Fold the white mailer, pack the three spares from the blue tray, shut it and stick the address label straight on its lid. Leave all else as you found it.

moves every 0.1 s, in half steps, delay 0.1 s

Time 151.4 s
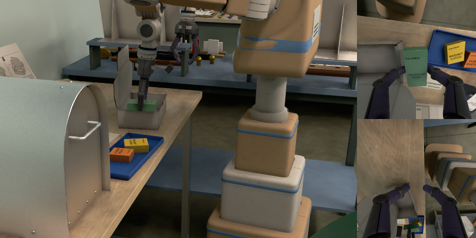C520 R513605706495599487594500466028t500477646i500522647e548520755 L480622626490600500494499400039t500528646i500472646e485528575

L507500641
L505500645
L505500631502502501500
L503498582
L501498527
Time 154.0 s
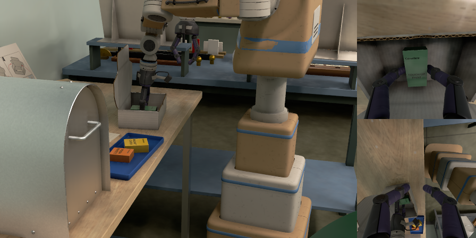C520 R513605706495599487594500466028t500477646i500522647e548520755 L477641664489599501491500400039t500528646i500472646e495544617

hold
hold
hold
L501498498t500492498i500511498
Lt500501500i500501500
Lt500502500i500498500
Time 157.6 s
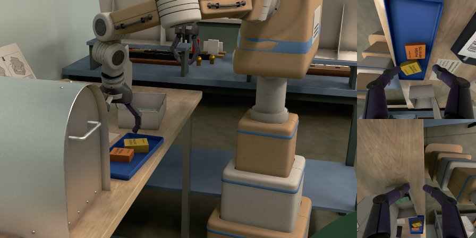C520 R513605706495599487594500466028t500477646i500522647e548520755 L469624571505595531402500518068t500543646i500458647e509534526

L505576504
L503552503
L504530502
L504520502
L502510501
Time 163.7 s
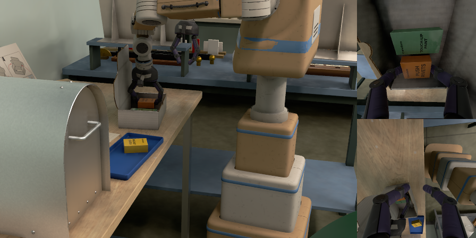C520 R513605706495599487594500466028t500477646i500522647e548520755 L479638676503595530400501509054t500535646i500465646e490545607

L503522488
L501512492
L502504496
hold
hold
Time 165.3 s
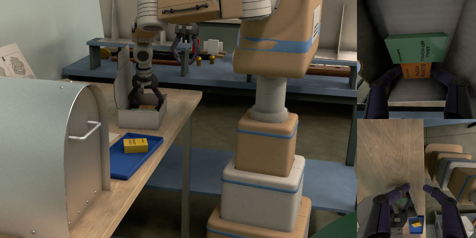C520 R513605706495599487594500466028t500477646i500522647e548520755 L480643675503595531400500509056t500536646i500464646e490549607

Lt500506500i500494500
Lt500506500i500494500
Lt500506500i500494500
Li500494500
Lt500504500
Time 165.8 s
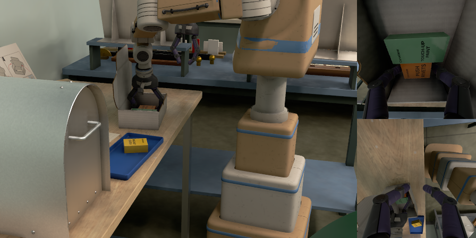C520 R513605706495599487594500466028t500477646i500522647e548520755 L480643675503595531400500509067t500543646i500459647e490549607

hold
L503496499i500496499
Lt500500499i500499499
L503494499t500494499i500509499
L503492497t500488499i500517498
L503486497t500488499i500517498
L505476498t500504501i500494501
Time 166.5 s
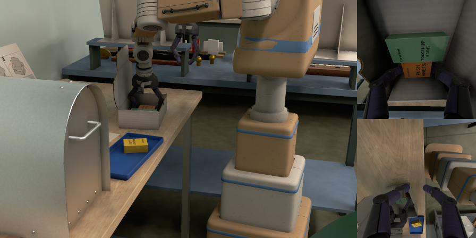C520 R513605706495599487594500466028t500477646i500522647e548520755 L480642675503595531400500509056t500538646i500465646e490549606

L508454497t500506501i500491501
L508434497t500507500i500490500
L510424498t500503500i500495500
L512426488t500500499i500499500e490450487
L505444441t500499500i500501500e484454443
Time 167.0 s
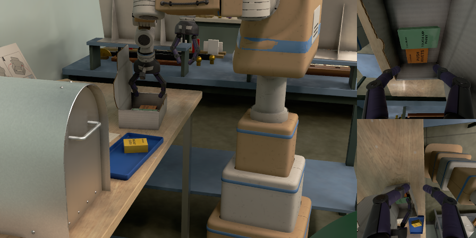C520 R513605706495599487594500466028t500477646i500522647e548520755 L481627674502595531400500509071t500544646i500456647e488541603

L496466391498496499500t500499500
L496482376495470498500i500501500
L499496379488440497500
L500498393486424496500
L501498395485416493500
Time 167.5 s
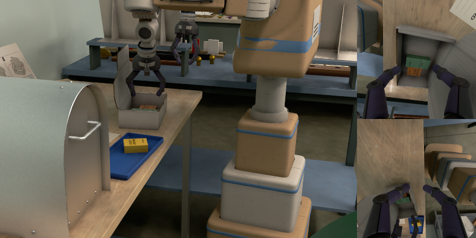C520 R513605706495599487594500466028t500477646i500522647e548520755 L481621647495597526402500479069t500543646i500457647e485533581

L500500397486414492500
Re500502500 L498500396484414491500e505492460
L497500398487414490500e508484462
L496502395489412486500e511480455
L494504395491414485500e515492443
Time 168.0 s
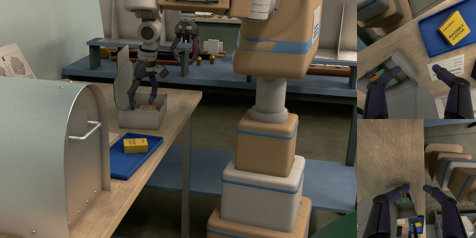C520 R513605706495599487594500466028t500477646i500522647e548520755 L480621618489599507448501414069t500543646i500458647e486532566

L494504395494418484500e521506433
L492508389496424485500e529510421
L493508392499436488500e536510424
L497502433498462495500
L502500477498486499500
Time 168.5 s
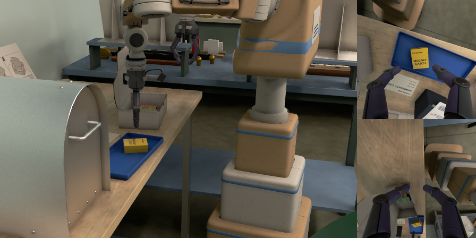C520 R513605706495599487594500466028t500477646i500522647e548520755 L478623590500600501514501401069t500543646i500458647e494532546

hold
hold
hold
hold
hold
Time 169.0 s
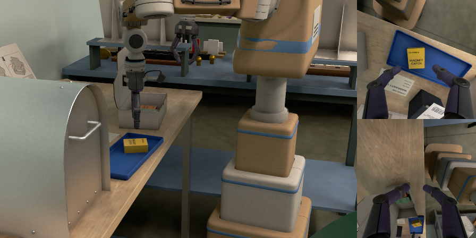C520 R513605706495599487594500466028t500477646i500522647e548520755 L478624589500600500516500401069t500543646i500458647e495532544

hold
hold
L504542502
L502584501
L500576500
L502550501
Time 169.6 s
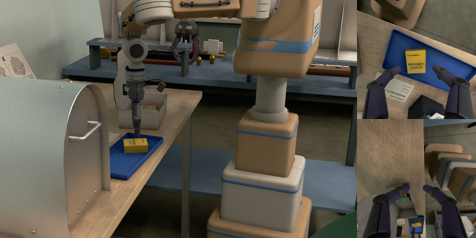C520 R513605706495599487594500466028t500477646i500522647e548520755 L478633589500600500516499401069t500543646i500458647e494537546

L504532502
L504522500
hold
L502500501
hold
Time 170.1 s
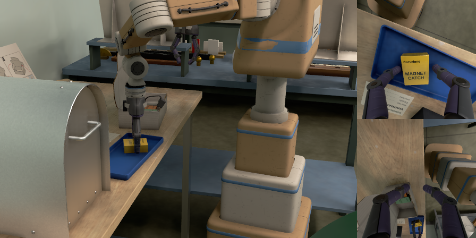C520 R513605706495599487594500466028t500477646i500522647e548520755 L478642589500600500516500401069t500543646i500458647e493542547

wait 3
Lt500488500i500512500
hold
Lt500499500i500502500
Lt500496499i500507499
Lt500490497i500516496
Lt500482496i500525493
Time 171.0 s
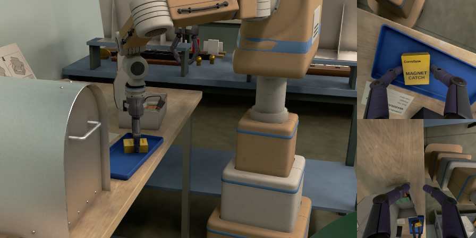C520 R513605706495599487594500466028t500477646i500522647e548520755 L478642589500600500516500401055t500536646i500465647e493542547

Li500523494
Lt500483497i500524494
hold
hold
Lt500484496
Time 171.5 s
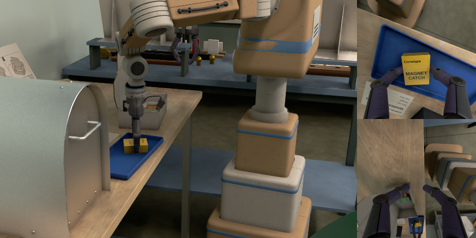C520 R513605706495599487594500466028t500477646i500522647e548520755 L478643589500600500516500401049t500533646i500467646e493542547

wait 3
L502490501
L502484501
L503460503500510500500
L504422506500528500500e500454496
L505410522500546500500
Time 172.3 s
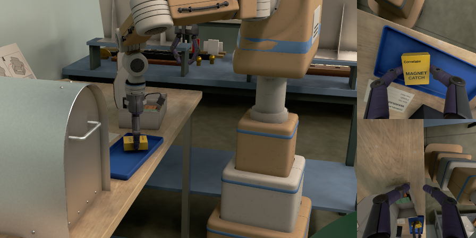C520 R513605706495599487594500466028t500477646i500522647e548520755 L477639589500600500513500401049t500533646i500467646e493540547

L506428544498564499500
L507452567498576499500
L508472580499580497500
L508484585499580497500e472484582
L507490587500580500500e477484586
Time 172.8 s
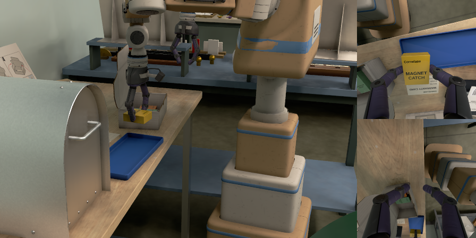C520 R513605706495599487594500466028t500477646i500522647e548520755 L479623603500600500455500411049t500533646i500467646e489530556

L506494584502576501500
L506494586502578501500
L505496583502578501500
L504498585500580500500
L503500591500570500500
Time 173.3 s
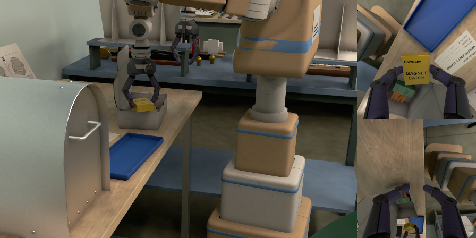C520 R513605706495599487594500466028t500477646i500522647e548520755 L479622626501600500406500466049t500533646i500467646e485528579

L502502599502554501500
L502500584502536501500
R503498499 L504498541502516501500
hold
hold
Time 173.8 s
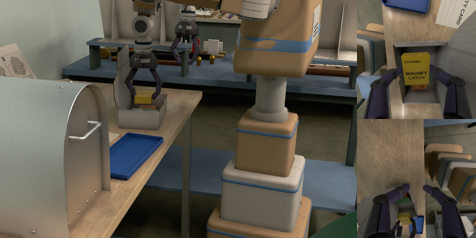C520 R513605706495599487594500466028t500477646i500522647e548519755 L479622647501600499400501509049t500533646i500467646e488528600

hold
hold
hold
L500498496499500502500e501494503
hold
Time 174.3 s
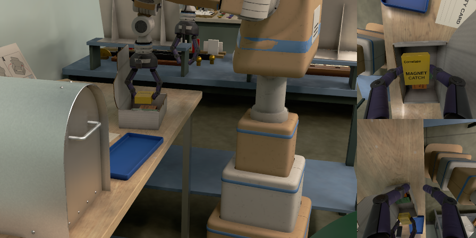C520 R513605706495599487594500466028t500477646i500522647e548520755 L479622647501600500400501509049t500533646i500467646e487528599

hold
hold
L496516498
L491538496
L494550495
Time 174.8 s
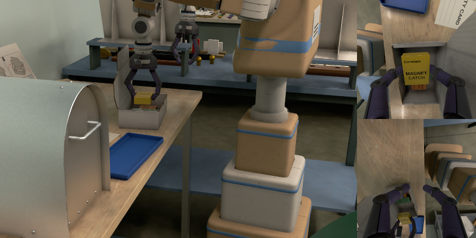C520 R513605706495599487594500466028t500477646i500522647e548520755 L479624647500600500400500509049t500533646i500467646e488528600

L497554497
L501552498
L502546501
L502534505
L504522511
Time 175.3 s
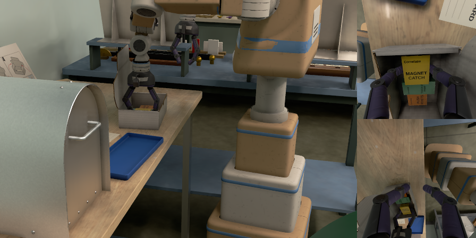C520 R513605706495599487594500466028t500477646i500522647e548520755 L477639646500600499400501509049t500533646i500467646e488539603

L503512508
hold
hold
hold
L503498499t500489497i500517496
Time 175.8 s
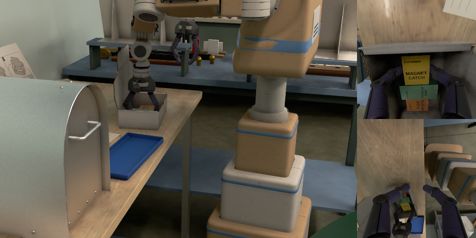C520 R513605706495599487594500466028t500477646i500522647e548520755 L477643648500600500400500509049t500533646i500467646e489541605

Lt500497499i500505499
Lt500501500i500499500
Lt500503500i500497500
Lt500505500i500495500
L502498496t500507500i500493500
Lt500505500i500495500
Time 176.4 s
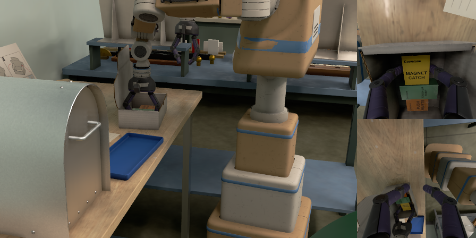C520 R513605706495599487594500466028t500477646i500522647e548520755 L477643648500600500400500509056t500536646i500464646e489542605

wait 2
L503496499
Li500497500
Lt500502500
L503492499
L503484497i500497500
L505472498
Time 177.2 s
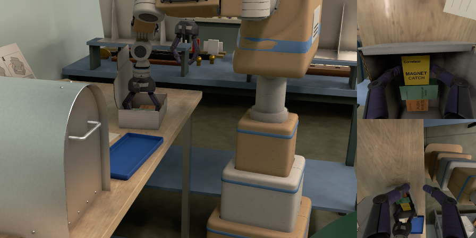C520 R513605706495599487594500466028t500477646i500522647e548520755 L477642648500600500400500509064t500541646i500461647e489541605

L508450497i500497500
L510432498t500499500
L512426497i500499500
L516420494501502498500i500501500e497446481
L522408481508508497500i500502500e495438452
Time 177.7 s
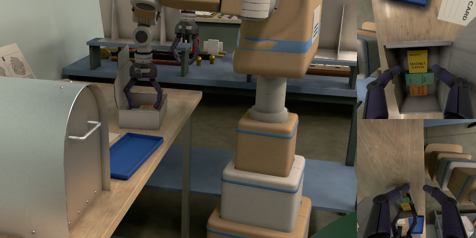C520 R513605706495599487594500466028t500477646i500522647e548520755 L479628648500600500400500509067t500541646i500457647e488532601

L525394469515514496500e496434421
L517384472518518495500e503434420
L506394483515518496500e510444439
L502436495508512497500
L503478499
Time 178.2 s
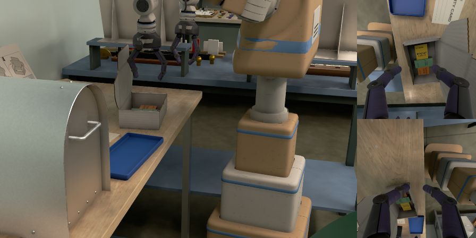C520 R513605706495599487594500466028t500477646i500522647e548520755 L483601643502599512402499521065t500541646i500459647e488515583

L502496501
hold
hold
hold
hold
hold
